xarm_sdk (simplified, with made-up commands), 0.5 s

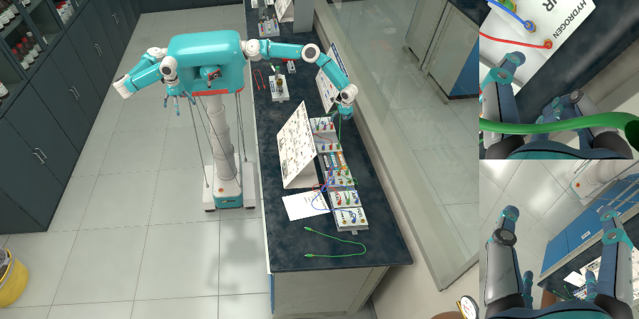R 402 -120 1289, 0 0 -100, 0 100 0, 126, tips 0 -73 123, 72 0 123, 0 72 123, -72 0 123. L 275 770 987, -15 5 -99, -99 0 15, 0, tips 0 -18 96, 64 0 123, 0 17 67, -20 0 123. Base. Camera 1650 225 2226, -67 -4 -74, 3 100 -8
right.set_servo_cartesian([402.0, -119.9, 1289.4, -180.0, -0.2, -180.0])
right.set_gripper_position(850)
right.move_thumb(0.0, -72.6, 123.2)
right.move_index(72.4, 0.0, 123.3)
right.move_middle(0.0, 72.4, 123.3)
right.move_ring(-72.4, 0.0, 123.3)
left.set_servo_cartesian([275.3, 770.1, 987.1, 171.6, 2.7, -90.2])
left.set_gripper_position(0)
left.move_thumb(0.0, -17.7, 96.0)
left.move_index(64.3, 0.0, 123.2)
left.move_middle(0.0, 16.8, 67.5)
left.move_ring(-20.0, 0.0, 122.9)
base.move(0.0, 0.0, 0.0)

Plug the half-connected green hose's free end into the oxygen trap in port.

right.set_servo_cartesian([401.1, -120.1, 1289.7, -180.0, -0.1, -180.0])
right.move_thumb(0.0, -72.5, 123.2)
right.move_middle(0.0, 72.3, 123.3)
left.set_servo_cartesian([271.1, 769.8, 987.8, 172.0, 2.6, -90.2])
left.move_thumb(0.0, -23.3, 85.2)
left.move_index(64.5, 0.0, 123.2)
left.move_middle(0.0, 17.5, 78.8)
left.move_ring(-21.0, 0.0, 123.4)
